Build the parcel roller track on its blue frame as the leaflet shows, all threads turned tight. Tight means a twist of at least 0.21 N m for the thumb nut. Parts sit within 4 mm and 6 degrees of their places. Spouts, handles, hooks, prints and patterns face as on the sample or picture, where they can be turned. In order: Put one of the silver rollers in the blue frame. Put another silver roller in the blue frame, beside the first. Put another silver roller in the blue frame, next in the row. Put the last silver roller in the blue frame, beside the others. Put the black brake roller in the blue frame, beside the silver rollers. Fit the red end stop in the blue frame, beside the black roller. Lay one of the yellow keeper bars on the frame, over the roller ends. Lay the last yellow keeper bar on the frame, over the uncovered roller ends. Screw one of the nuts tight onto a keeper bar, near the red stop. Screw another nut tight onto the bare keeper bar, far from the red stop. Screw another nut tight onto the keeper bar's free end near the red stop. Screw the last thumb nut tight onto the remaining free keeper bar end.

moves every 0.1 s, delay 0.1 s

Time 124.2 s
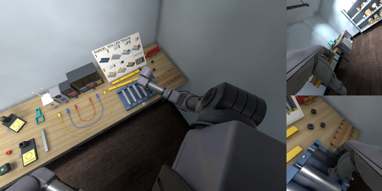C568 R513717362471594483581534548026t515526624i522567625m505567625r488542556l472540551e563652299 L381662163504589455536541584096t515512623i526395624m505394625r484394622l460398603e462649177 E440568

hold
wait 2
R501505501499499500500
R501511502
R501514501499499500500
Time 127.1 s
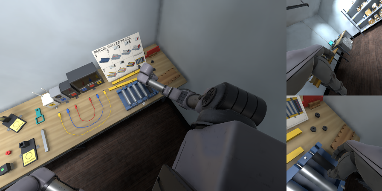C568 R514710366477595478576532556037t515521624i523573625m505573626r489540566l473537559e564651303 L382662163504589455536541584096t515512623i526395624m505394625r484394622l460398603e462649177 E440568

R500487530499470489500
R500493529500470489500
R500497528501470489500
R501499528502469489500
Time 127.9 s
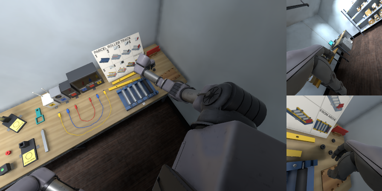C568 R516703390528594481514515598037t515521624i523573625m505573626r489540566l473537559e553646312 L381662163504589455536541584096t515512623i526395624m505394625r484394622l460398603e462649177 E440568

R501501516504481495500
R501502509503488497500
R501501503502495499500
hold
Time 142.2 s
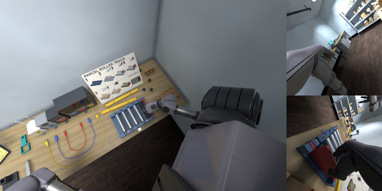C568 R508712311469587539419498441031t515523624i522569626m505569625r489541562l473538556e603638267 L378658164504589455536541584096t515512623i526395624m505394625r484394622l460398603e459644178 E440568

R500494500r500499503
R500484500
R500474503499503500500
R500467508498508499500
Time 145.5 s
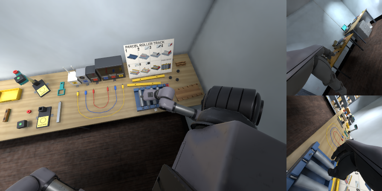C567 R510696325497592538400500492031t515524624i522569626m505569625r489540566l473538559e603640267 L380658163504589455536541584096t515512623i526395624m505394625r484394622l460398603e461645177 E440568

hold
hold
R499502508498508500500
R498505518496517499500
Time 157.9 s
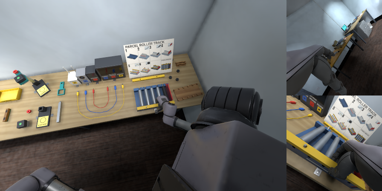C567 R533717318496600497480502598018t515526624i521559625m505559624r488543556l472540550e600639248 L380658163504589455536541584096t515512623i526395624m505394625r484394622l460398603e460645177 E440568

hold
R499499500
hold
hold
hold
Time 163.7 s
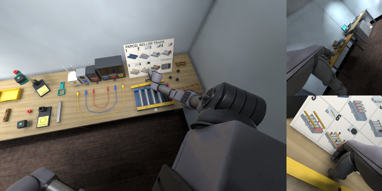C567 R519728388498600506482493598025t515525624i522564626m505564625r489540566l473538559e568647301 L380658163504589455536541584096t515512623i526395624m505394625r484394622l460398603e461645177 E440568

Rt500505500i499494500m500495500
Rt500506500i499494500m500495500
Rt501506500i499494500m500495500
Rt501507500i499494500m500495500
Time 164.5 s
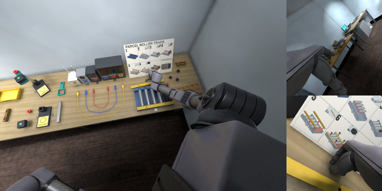C567 R519728388498600507482493598001t515535625i521551626m505551625r489540566l473538559e568647301 L380658163504589455536541584096t515512623i526395624m505394625r484394622l460398603e461645177 E440568

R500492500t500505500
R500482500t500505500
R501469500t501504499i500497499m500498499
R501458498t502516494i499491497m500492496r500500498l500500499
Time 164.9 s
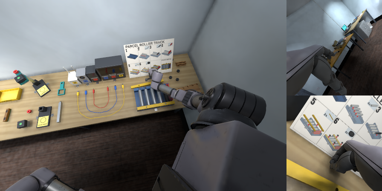C567 R519723388498600507482493598000t515541625i521552626m505551625r489540566l473538559e570646301 L380658163504589455536541584096t515512623i526395624m505394625r484394622l460398603e461645177 E440568

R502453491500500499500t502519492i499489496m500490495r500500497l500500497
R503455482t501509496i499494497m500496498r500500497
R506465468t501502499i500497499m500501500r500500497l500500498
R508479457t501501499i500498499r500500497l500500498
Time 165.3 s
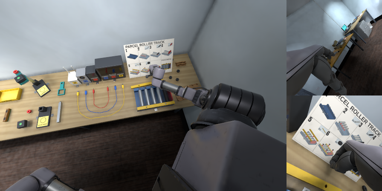C567 R520704382499600507482493598000t515542624i521551625m505548624r489540563l473538556e583642301 L380658163504589455536541584096t515512623i526395624m505394625r484394622l460398603e461645177 E440568

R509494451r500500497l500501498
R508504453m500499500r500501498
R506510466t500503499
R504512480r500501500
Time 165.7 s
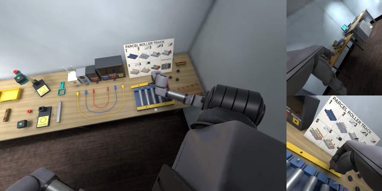C567 R524702363499600507482493598000t515541624i521551625m505549624r488541559l473539554e594641291 L380658163504589455536541584096t515512623i526395624m505394625r484394622l460398603e460645177 E440568

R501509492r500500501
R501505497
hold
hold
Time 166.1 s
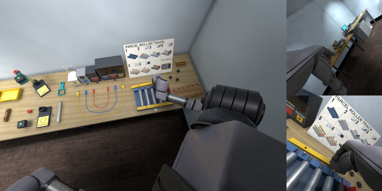C567 R524705360499600507482493598000t515541624i521551625m505549625r488541560l473539554e595643285 L380658163504589455536541584096t515512623i526395624m505394625r484394622l460398603e461645177 E440568

hold
Rl500500501
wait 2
R494502508498499500500t500501500i500499500m500501500r500500501
R488506517495498499500t500494501i501507501m500509501r500499503l500499502
R482512528493497499500t500487500i501511500m500517501r500499505l500499504
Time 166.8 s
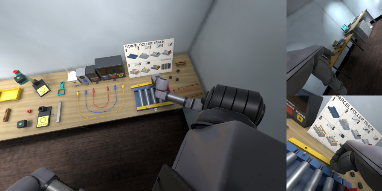C567 R523706362499600505481495598000t515540624i521552626m505550625r488541561l473539555e594643287 L380658163504589455536541584096t515512623i526395624m505394625r484394622l460398603e460645177 E440568

R479517532491496498500t500485500i501516500m500518500l500499504
R484519524493497499500i501513500r500500503
R490517514496499499500m500505500
R498512504
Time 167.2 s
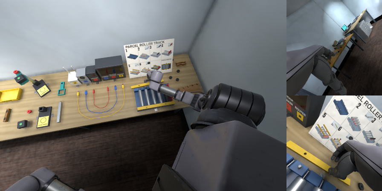C567 R516713372501600494477506597028t515525624i522568626m505569625r489540566l473537560e581645296 L379658163503589455536541584096t515512623i526395624m505394625r484394622l460398603e461645177 E440568

R499506502500500500500
hold
hold
hold
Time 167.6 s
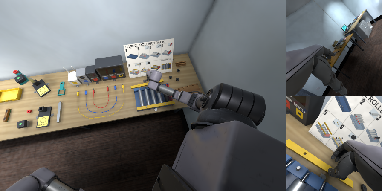C567 R515715373502600494477507597030t514524624i522570626m505569625r489540566l473537560e578646297 L380658163504589455536541584096t515512623i526395624m505394625r484394622l460398603e461645177 E440568

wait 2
R500508500
R501516500500499500500
R501521500
R501522500
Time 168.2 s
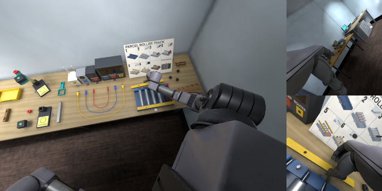C567 R515719373502600493476507597030t514524624i522570626m505569625r489540566l473537560e576647296 L380658163504589455536541584096t515512623i526395624m505394625r484394622l460398603e461645177 E440568

R499521500
R499518500
R500510500
hold
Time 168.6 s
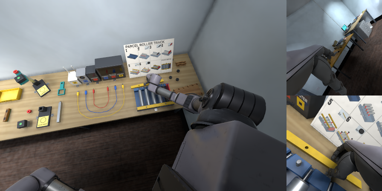C567 R515727373502600493476507597030t514524624i522570626m505569625r489540566l473537560e571648296 L380658163504589455536541584096t515512623i526395624m505394625r484394622l460398603e461645177 E440568

hold
Rt501501500i500497499m500498500
Rt501505500i499494499m500495500
Rm500495500
Rt500504500i500496500m500495500
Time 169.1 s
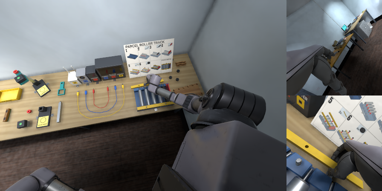C567 R516728373502600494476507597026t515526624i522566625m505567625r489540566l473537560e571648295 L380658163504589455536541584096t515512623i526395624m505394625r484394622l460398603e461645177 E440568

Rt500499500i500497500m500495500
Ri500501500m500495500
R500501500t501513497i500496499m500495498r500500499l500500499
Rt503529491i499489497m500490495r500500497l500500497
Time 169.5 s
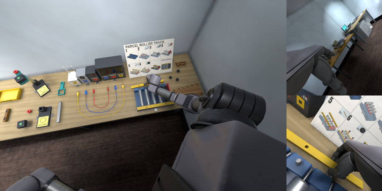C567 R516728373502600494476507597022t515525624i522563625m505562626r489540566l473537560e571648295 L380658163504589455536541584096t515512623i526395624m505394625r484394622l460398603e461645177 E440568

R500499500t504538484i499484494m500485492
R500491500t504535485m500484492r500500497l500500497
R500481500t504535484i499482493m500482491r500500497l500500498
R500468501t504535485r500500497l500500498
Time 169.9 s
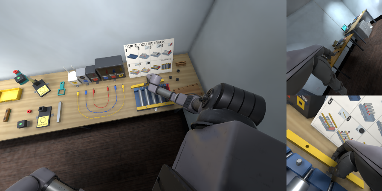C567 R516726373502600494476507597018t515530624i522563625m505562625r489540563l473537556e572648295 L380658163504589455536541584096t515512623i526395624m505394625r484394622l460398603e461645177 E440568

R500457500r500500497l500500498
R503449496499501500500
R508451490499502500500r500501497l500501498
R515465479499503500500
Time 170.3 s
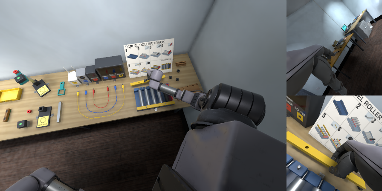C567 R516708372502600493477507597018t515530624i522562625m505562625r489540559l473538554e581645298 L380658163504589455536541584096t515512623i526395624m505394625r484394622l460398603e461645177 E440568

R521484470499504499500
R518501474r500501498l500501499
R510509485499502500500
R503509495
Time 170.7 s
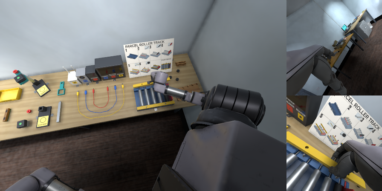C568 R524703362502600493481508598018t514530624i522562625m505562625r488542556l473539552e594640295 L380658163504589455536541584096t515512623i526395624m505394625r484394622l460398603e460645177 E440568

R501505498t505535484r500501500l500501499
hold
hold
hold
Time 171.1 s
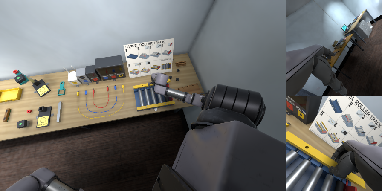C567 R524705361502600492482508598018t515530624i522563625m505562625r488543556l472540551e594641293 L380658163504589455536541584096t515512623i526395624m505394625r484394622l460398603e461645177 E440568

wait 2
R500500500500500501500
R500503500501500503500
R501505499501500504500
R501506499501500504500
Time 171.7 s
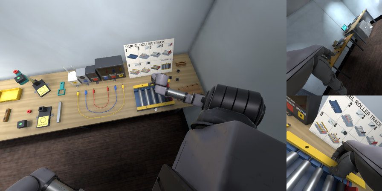C567 R524706361500600493482507598018t515530624i522563625m505562625r488543556l472540551e594641293 L380658163504589455536541584096t515512623i526395624m505394625r484394622l460398603e461645177 E440568

R500505500501500503500
R500505500501500502500
R500505499500500502500
R500505499
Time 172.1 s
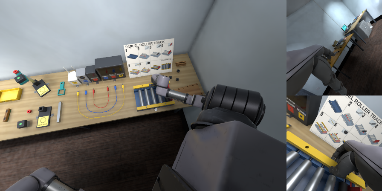C567 R524709360496600494481505598018t515530624i522563625m505562625r488543556l472540551e595641291 L380658163504589455536541584096t515512623i526395624m505394625r484394622l460398603e461645177 E440568

R500505500500500501500
R500505501
R500505500
R500505500
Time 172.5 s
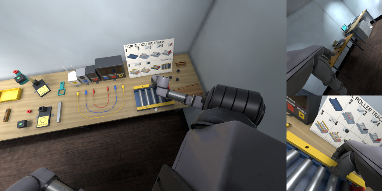C567 R524711360495600494481505598018t515530624i522563625m505562625r488543556l472540551e594642290 L380658163504589455536541584096t515512623i526395624m505394625r484394622l460398603e461645177 E440568

R500505500
R500504501
R500504501t506534485
R499504500
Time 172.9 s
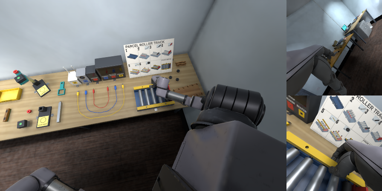C567 R524714360495600494481505598018t515530624i522563625m505562625r488543556l472540551e593642289 L380658163504589455536541584096t515512623i526395624m505394625r484394622l460398603e461645177 E440568

R500505500
R500505500
R500506500
R500504500
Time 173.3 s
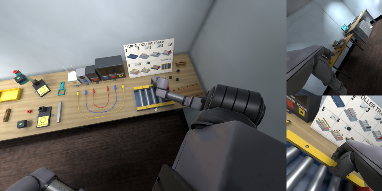C567 R524716360495600494481505598018t515530624i522563625m505562625r488543556l472540551e592643289 L380658163504589455536541584096t515512623i526395624m505394625r484394622l460398603e461645177 E440568

R500502500
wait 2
Rt502518494i499490497m500491496
Rt500501500i500499500m500499500
Rt500499500i500501500m500501500
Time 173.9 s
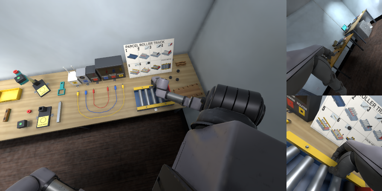C567 R524717360495600494481505598019t515529624i522563625m505563625r488543556l472540551e591644288 L380658163504589455536541584096t515512623i526395624m505394625r484394622l460398603e461645177 E440568

R500501500
Rt500500499i500501500m500501500
Ri500501500m500501500
Rt500496500i500505500m500505500
Rt500496500i501505500m500505500r500498504l500499504
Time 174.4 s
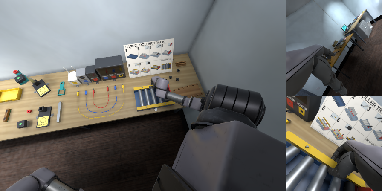C567 R524717360495600494481505598023t515527624i522565625m505565626r488543556l472540551e591644288 L380658163504589455536541584096t515512623i526395624m505394625r484394622l460398603e461645177 E440568

Rr500497506
Rt500500501i500501500r500497507l500499505
R500494500r500499506l500499504
R500485500t500501500l500499504
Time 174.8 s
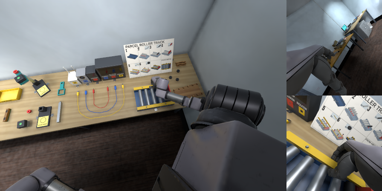C567 R524717360495600494481505598032t515523624i523570625m505569626r489540562l473539555e591644288 L380658163504589455536541584096t515512623i526395624m505394625r484394622l460398603e461645177 E440568

R507480506500503499500
R518481516501508499500
R530486526501512499500
R540493532501516499500
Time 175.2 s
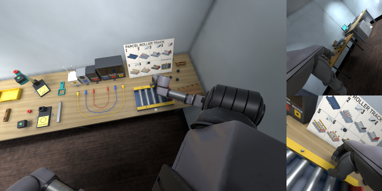C567 R527710363495600495486505599031t515524624i523570625m505569626r489540565l473538559e596640292 L380658163504589455536541584096t515512623i526395624m505394625r484394622l460398603e461645177 E440568

R545498533501518498500r500500501
R546500530501519498500
R549500525501520498500
R552500520502521498500
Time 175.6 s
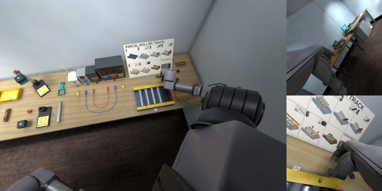C567 R545708376496600497511504599031t515524624i522570625m505569626r489540566l473538559e604630303 L380658163504589455536541584096t515512623i526395624m505394625r484394622l460398603e461645177 E440568

R555500514502521498500
R555500507501520498500
R552506502500519498500
R548516500500518497500
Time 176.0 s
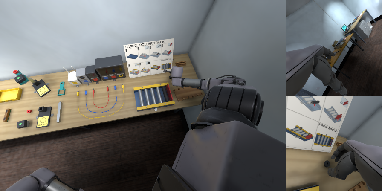C567 R567708382497600500540501592031t515524624i522570625m505570626r489540566l473538559e611620309 L380658163504589455536541584096t515512623i526395624m505394625r484394622l460398603e461645177 E440568

R535524499500513498500
R518524498500507499500
R506518499
R500510500
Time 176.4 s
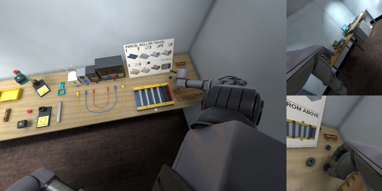C567 R582716382499600500557501582031t515524624i523570625m505570626r489540566l473538559e610623307 L380658163504589455536541584096t515512623i526395624m505394625r484394622l460398603e461645177 E440568

R499504500
hold
R500500500
hold
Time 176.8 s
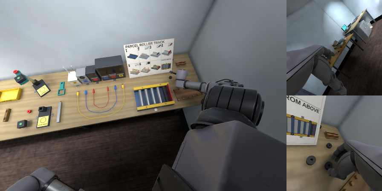C567 R582719382500600500557500582031t515524624i522570625m505570626r489540566l473538559e608626305 L380658163504589455536541584096t515512623i526395624m505394625r484394622l460398603e461645177 E440568

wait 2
R501509502500501500500t500496500i500504500m500504500
R502517504
R501521503
R500519501
R500512499
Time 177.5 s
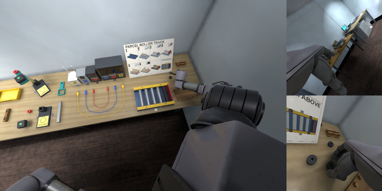C567 R583725384500600500557500582038t515520624i523573625m505573626r489540566l473538559e603631304 L380658163504589455536541584096t515512623i526395624m505394625r484394622l460398603e461645177 E440568

hold
hold
hold
Rt500502500i500498500m500497500
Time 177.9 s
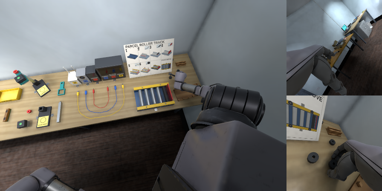C567 R583728383500600500557500582038t515520624i523573625m505573626r489540566l473538559e600633303 L380658163504589455536541584096t515512623i526395624m505394625r484394622l460398603e461645177 E440568

Rt500505500i500495500m500494500
Rt500505500
Rt500504500i500495500m500494499
Rt500504500i500495500m500494499
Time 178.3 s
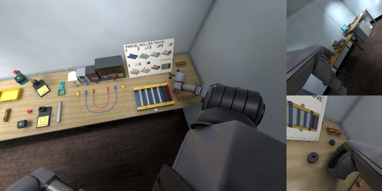C567 R583728383500600500557500582029t515525624i522569625m505568626r489540566l473538559e600633303 L380658163504589455536541584096t515512623i526395624m505394625r484394622l460398603e461645177 E440568

Ri500495500m500495500
Rt500499500i500495500m500501500
Ri500495500m500501500
Rt500506499i500498499m500497499r500500499
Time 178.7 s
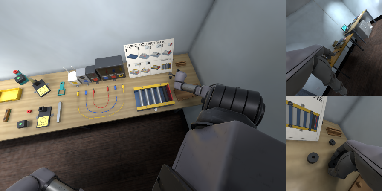C567 R583728383500600500557500582025t515525625i522564626m505565625r489540566l473538559e600633303 L380658163504589455536541584096t515512623i526395624m505394625r484394622l460398603e461645177 E440568

Rt501512497i500498498m500494498r500500497l500500498
R500498500t501509498i500499499m500496499
R500490501500499500500t501508498i500497499r500500497l500500497
R501479501500498500500t500509498i500496499m500495498r500500497
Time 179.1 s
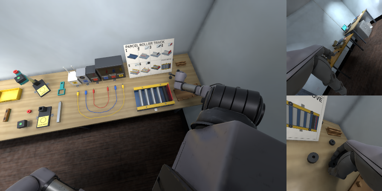C567 R583727383500600500557500582022t515527624i522564625m505564625r489540564l473538557e601633303 L380658163504589455536541584096t515512623i526395624m505394625r484394622l460398603e461645177 E440568

R501465501500494500500i500495499m500494498r500500497l500500498
R500454500500489500500t500510498r500500497l500500498
R497451495500486500500t501512498i500495499m500493498r500501497l500500498
R493452488500485500500t501514496i500494498m500492497r500501497l500501498
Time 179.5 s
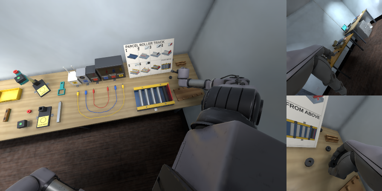C567 R583712383500600501548499588022t515527624i522564625m505564625r489540560l473538555e612620308 L380658163504589455536541584096t515512623i526395624m505394625r484394622l460398603e461645177 E440568

R485465474500486500500t501514496l500501498
R477479461499487500500r500501498l500501498
R473491452499488501500l500501498
R473497452499487500500
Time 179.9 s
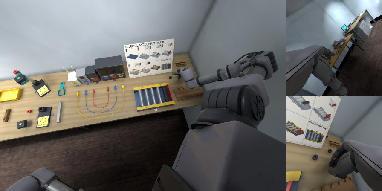C567 R576699371501600501530499595021t515528624i522563625m505564625r488541557l472539552e619594320 L380658163504589455536541584096t515512623i526395624m505394625r484394622l460398603e460645177 E440568

R473500451499482500500r500501499l500501499
R473501451499477500500
R473501452500471501500
R473501453500467501500
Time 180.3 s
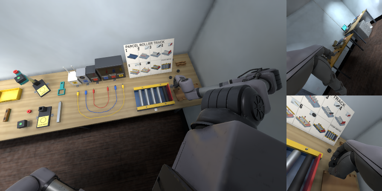C567 R565699351501600500503500600021t515528624i522564625m505564625r488542556l472540551e626601305 L380658163504589455536541584096t515512623i526395624m505394625r484394622l460398603e461645177 E440568

R473501452499462500500
R474501453499458500500
R475502455499456501500
R478505458499457501500
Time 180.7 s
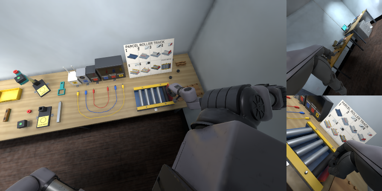C567 R554699331501600501450500586021t515528624i522564625m505564625r488543555l472540551e630606289 L380658163504589455536541584096t515512623i526395624m505394625r484394622l460398603e461645177 E440568

R482509468499466501500
R489512481499479501500
R494510491499489500500
R498506496
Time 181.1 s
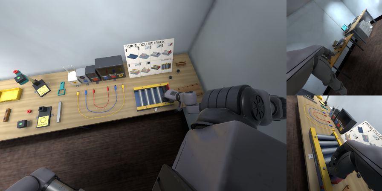C567 R548703320500600500419500559021t515528624i522564625m505564625r488543555l472540551e630610279 L380658163504589455536541584096t515512623i526395624m505394625r484394622l460398603e461645177 E440568

R499502498
hold
hold
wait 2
R500507499500499501500
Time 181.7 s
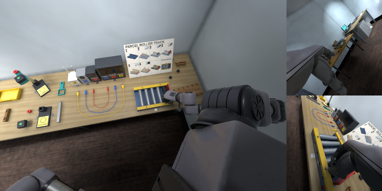C567 R547703319500600500418500557021t515528624i522564625m505564625r488543555l472540551e629612277 L380658163504589455536541584096t515512623i526395624m505394625r484394622l460398603e461645177 E440568

R500514498
R500518497
R500517498
R500512500
